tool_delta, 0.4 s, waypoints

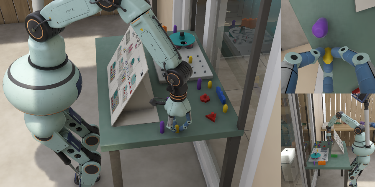R 107 953 965, 0 100 0, 64 0 76, 14, tips 0 -15 147, 12 7 147, -14 8 147. Base. Camera 978, -2 63 78, 100 3 0

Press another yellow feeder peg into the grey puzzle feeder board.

R505510481500500501486t500507497i491495495m508496495 B500500500
